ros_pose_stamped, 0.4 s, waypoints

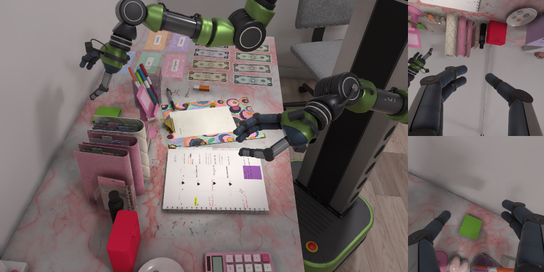R 660 -487 178, 48 -49 -73, -32 -87 37, 92, tips 0 -55 145, 12 54 147, -12 54 147. L 551 29 254, 77 -54 -34, 58 82 0, 33, tips 0 26 145, 12 -24 147, -12 -24 147. Camera 975 368 773, -49 -54 -69, -76 65 4
right_pose: {position: {x: 0.6597, y: -0.4866, z: 0.1785}, orientation: {x: 0.924, y: -0.100, z: 0.287, w: 0.233}}
right_gripper: {position: 0.0923}
right_thumb: {thumb_x: 0.0000, thumb_y: -0.0553, thumb_z: 0.1453}
right_index: {index_x: 0.0115, index_y: 0.0541, index_z: 0.1467}
right_middle: {middle_x: -0.0115, middle_y: 0.0540, middle_z: 0.1468}
left_pose: {position: {x: 0.5514, y: 0.0292, z: 0.2539}, orientation: {x: 0.247, y: 0.781, z: -0.174, w: 0.547}}
left_gripper: {position: 0.0326}
left_thumb: {thumb_x: 0.0000, thumb_y: 0.0255, thumb_z: 0.1454}
left_index: {index_x: 0.0115, index_y: -0.0240, index_z: 0.1469}
left_middle: {middle_x: -0.0115, middle_y: -0.0244, middle_z: 0.1467}

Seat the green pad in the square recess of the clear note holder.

right_pose: {position: {x: 0.6422, y: -0.5305, z: 0.1035}, orientation: {x: 0.915, y: -0.308, z: 0.232, w: 0.117}}
right_gripper: {position: 0.0926}
right_thumb: {thumb_x: 0.0000, thumb_y: -0.0556, thumb_z: 0.1453}
right_index: {index_x: 0.0115, index_y: 0.0545, index_z: 0.1467}
right_middle: {middle_x: -0.0115, middle_y: 0.0543, middle_z: 0.1468}
left_pose: {position: {x: 0.5514, y: 0.0293, z: 0.2539}, orientation: {x: 0.244, y: 0.782, z: -0.174, w: 0.547}}
left_gripper: {position: 0.0320}
left_thumb: {thumb_x: 0.0000, thumb_y: 0.0249, thumb_z: 0.1453}
left_index: {index_x: 0.0115, index_y: -0.0242, index_z: 0.1465}
left_middle: {middle_x: -0.0115, middle_y: -0.0239, middle_z: 0.1463}
